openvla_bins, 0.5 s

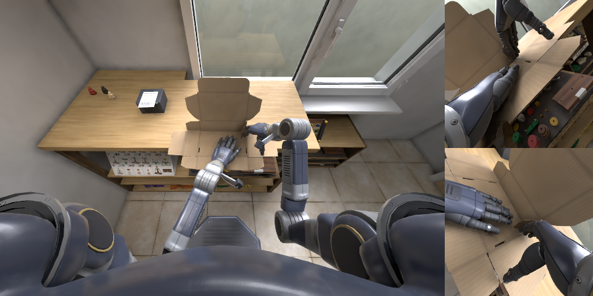R 141 -20 666, 0 53 85, -54 -72 45, 96, tips 15 -13 123, 21 106 124, 4 106 125, -12 107 121, -28 105 102. L 25 53 703, 12 20 97, -33 93 -15, 30, tips 56 -104 74, 27 -144 97, 4 -154 102, -18 -145 98, -40 -124 84. Base. Head 0 58. Camera 1377, 0 -53 -85

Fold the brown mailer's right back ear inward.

119 128 129 128 130 131 253 128 128 128 129 127 128 128 128 128 128 128 128 128 128 128 128 128 128 128 128 128 38 128 128 128 128 128 128 128 128 129 128 127 127 128 128 128 128 128 128 128 128
